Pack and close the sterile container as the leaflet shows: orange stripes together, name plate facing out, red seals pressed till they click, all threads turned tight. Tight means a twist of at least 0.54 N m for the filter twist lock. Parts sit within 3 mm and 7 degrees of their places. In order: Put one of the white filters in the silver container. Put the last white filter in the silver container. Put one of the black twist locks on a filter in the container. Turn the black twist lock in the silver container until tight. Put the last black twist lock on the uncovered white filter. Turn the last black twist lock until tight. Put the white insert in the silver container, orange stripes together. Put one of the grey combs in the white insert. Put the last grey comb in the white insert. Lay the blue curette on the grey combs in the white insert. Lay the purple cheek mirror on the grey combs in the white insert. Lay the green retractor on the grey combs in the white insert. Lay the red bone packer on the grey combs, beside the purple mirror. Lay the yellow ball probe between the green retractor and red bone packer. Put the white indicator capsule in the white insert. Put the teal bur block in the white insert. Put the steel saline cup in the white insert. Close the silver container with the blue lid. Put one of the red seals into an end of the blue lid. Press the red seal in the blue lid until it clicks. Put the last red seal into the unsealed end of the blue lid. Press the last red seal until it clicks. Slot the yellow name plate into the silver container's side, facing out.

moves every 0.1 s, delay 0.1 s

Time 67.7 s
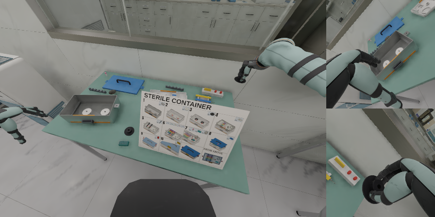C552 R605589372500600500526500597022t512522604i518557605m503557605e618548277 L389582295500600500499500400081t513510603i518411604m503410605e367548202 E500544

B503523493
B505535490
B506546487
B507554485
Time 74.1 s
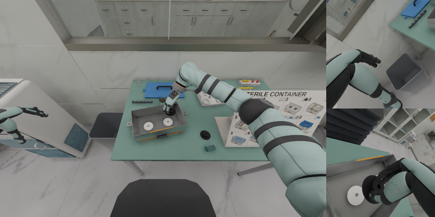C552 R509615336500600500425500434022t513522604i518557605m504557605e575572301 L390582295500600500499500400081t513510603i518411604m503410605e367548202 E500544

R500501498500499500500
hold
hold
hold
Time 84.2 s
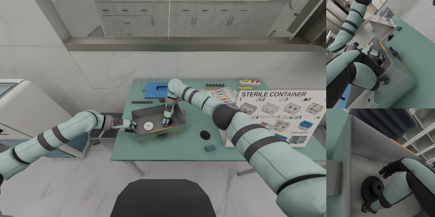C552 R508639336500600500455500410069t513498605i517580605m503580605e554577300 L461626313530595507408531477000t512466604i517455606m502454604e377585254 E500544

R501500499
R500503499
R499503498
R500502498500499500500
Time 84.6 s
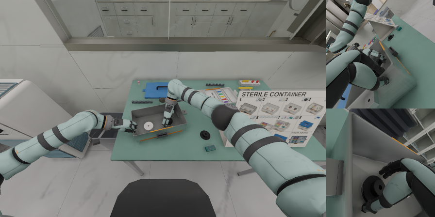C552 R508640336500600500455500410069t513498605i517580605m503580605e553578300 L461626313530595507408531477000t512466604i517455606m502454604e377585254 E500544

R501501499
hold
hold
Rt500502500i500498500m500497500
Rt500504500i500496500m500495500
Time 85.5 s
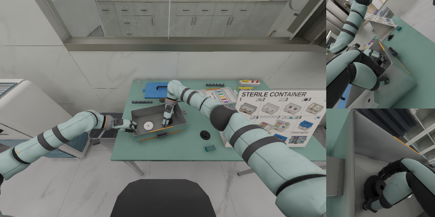C552 R508641336500600499456499410060t513502605i517575605m503574605e552578300 L461626313530595507408531477000t512466604i517455606m502455604e377585254 E500544

Ri500496500m500495500
Ri500496500m500495500
Ri500495500m500495500 Lt503476489i499521490
Rt500499500i500495500m500499500
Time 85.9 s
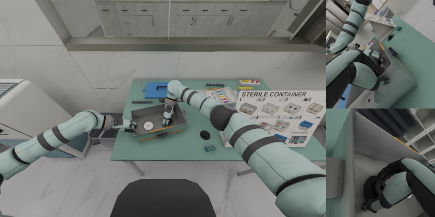C552 R508641336500600499456499410056t513500605i517570605m503568605e552578300 L461626313530595507408531477000t512466604i517455606m502455604e377585254 E500544

Ri500495500
Ri500495500m500501500
Rt500507500m500497499
Rt501523499i500487497m500492498
Rt502537495i500478494m500487497
Rt503540493i500475493m501487497
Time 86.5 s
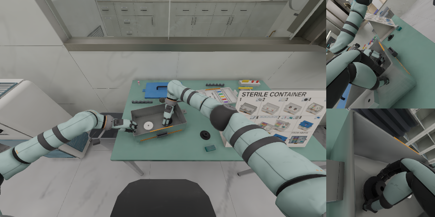C552 R508641336500600499456499410051t512502605i517565605m503567605e552578300 L461626313530595507408531477000t512466604i517455606m502454604e377585254 E500544

R500498498t504541491i499474492m501485496
hold
hold
hold
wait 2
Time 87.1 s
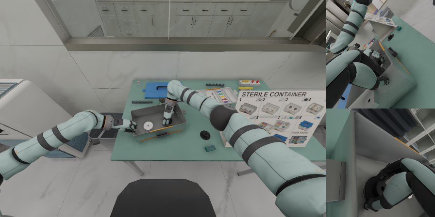C552 R508641336500600499457499410049t511503605i518563605m504566605e552578300 L461626313530595507408531477000t512466604i517455606m502455604e377585254 E500544

R500498498500512500500
R499498498500523500500
R500498499501526500500t506541491
R500498499501527501500
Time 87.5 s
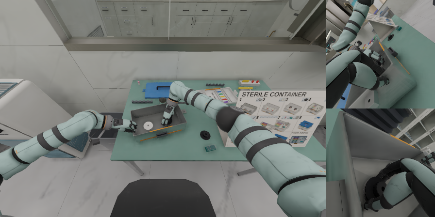C552 R507641336501600499438500422048t511503605i518563605m504566605e558580299 L461626313530595507408531477000t512466604i517456606m502455604e377585254 E500544

R500498499500527501500
R500498500500527500500e527503495
R500497500500527500500
R500498500500527500500
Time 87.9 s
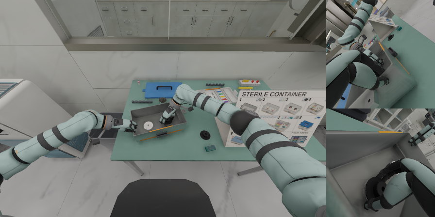C552 R507641336500600499412500453048t511504605i518563605m504566605e571582297 L461626313530595507408531477000t512466604i517455606m502455604e377585254 E500544

R500498500501526500500t508540491
R500497500501526500500
R500498500500527500500
R501498500500527500500
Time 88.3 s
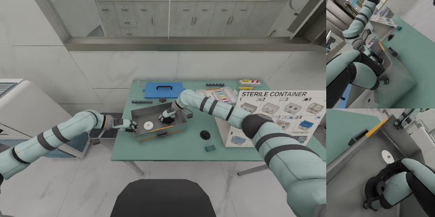C552 R506641336500600499400500491048t513504605i518563605m504566605e581583293 L461626313530595507408531477000t512466604i517455606m502454604e377585254 E500544

R501498501501527500500
R501498501501527499500
R501498500500527499500
R501498500500526499500
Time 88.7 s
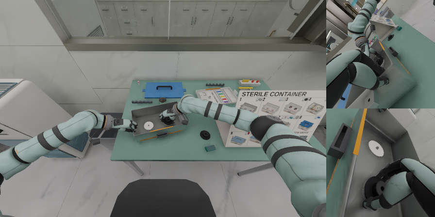C552 R506641336500600500405500531048t514504605i518563605m503566605e588583291 L461626313530595507408531477000t512466604i517455606m502454604e377585254 E500544

R501498501500526499500
R501498501500527500500 Li499522489m502508497
R501498501500527500500
R501498501500527499500t502540491
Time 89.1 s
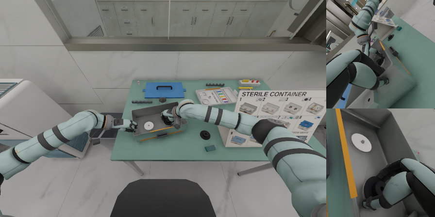C552 R506641337499600499424500565048t516504605i518563605m503565605e589585289 L461626313530595507408531477000t512465604i517455606m503454605e377585254 E500544

R501498501501527499500
R501498500501527500500
R501498500500527500500t501540491
R500498500500527500500
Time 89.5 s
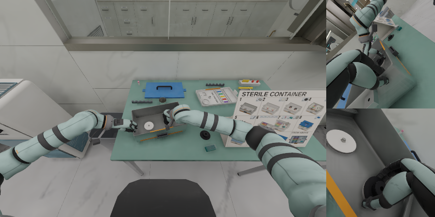C552 R506641337500600500456500590048t516503605i518563605m503565605e586591286 L461626313530595507408531477000t512465604i517455606m504454605e377585254 E500544

R500498500500527500500
R501498500500527499500
R501498500500527499500e477512497
R501498500500526499500t501540491
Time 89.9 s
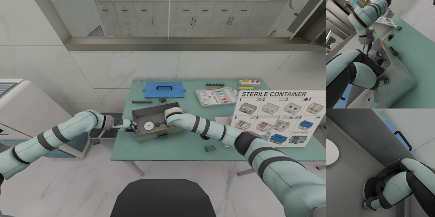C552 R507641338500600500496500600048t514503605i518563605m503565605e578598284 L461626313530595507408531477000t512465604i517455606m504454605e377585254 E500544

R501498500500526500500
R501498499500527500500
R502498499500527499500
R501498499500526499500e469509493
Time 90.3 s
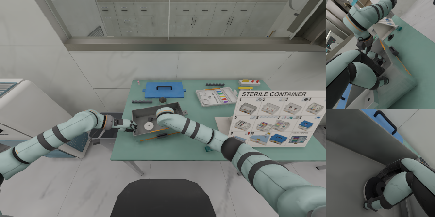C552 R507641338500600500536500593048t512503605i518563605m503566605e567604281 L461626313530595507408531477000t512465604i517455606m504454605e377585254 E500544

R501498499500526500500
R501497500500527500500
R501497499500527500500 Lt505477489
R501498498500526500500e468498495
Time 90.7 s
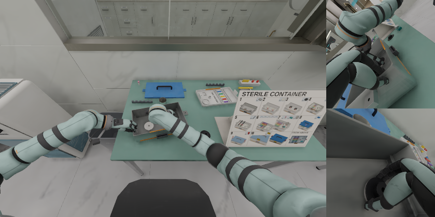C552 R507641338500600500570500572048t510504604i518563605m504566605e553608277 L461626313530595507408531477000t512465604i517455606m504454605e377585254 E500544

R501498499500526500500t507540492e473492501
R502498499500525500500e475491502
R501498498500515500500i499479493m500484495
R500498499500505500500
